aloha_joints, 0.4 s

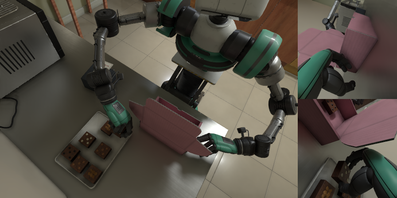R joints 93 43 -81 88 104 -56 -63, 594 -79 969, 40 4 -92, -8 100 0, 41, tips 15 19 124, 24 77 125, 6 74 125, -10 42 58, -22 41 52. L joints -8 50 16 123 107 -51 -88, 460 223 935, 63 -33 -70, -4 89 -46, 30, tips 15 -24 124, 24 -69 125, 6 -69 125, -10 -40 66, -22 -39 60. Torso joints 224. Base. Camera 731 106 1586, -45 -24 -86, -58 81 8
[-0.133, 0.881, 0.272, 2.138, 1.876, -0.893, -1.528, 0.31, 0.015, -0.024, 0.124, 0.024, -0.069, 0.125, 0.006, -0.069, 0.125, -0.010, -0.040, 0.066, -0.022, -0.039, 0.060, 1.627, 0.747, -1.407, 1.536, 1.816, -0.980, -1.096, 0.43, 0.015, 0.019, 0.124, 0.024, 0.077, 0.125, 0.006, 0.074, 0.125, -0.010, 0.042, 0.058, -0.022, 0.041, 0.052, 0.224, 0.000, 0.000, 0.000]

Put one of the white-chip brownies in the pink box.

[-0.134, 0.880, 0.272, 2.138, 1.876, -0.894, -1.530, 0.31, 0.015, -0.024, 0.124, 0.024, -0.069, 0.125, 0.006, -0.069, 0.125, -0.010, -0.040, 0.066, -0.021, -0.039, 0.060, 1.645, 0.916, -1.366, 1.597, 1.886, -1.049, -1.158, 0.28, 0.016, 0.026, 0.123, 0.023, 0.073, 0.125, 0.006, 0.073, 0.124, -0.011, 0.042, 0.057, -0.021, 0.041, 0.052, 0.225, 0.000, 0.000, 0.000]
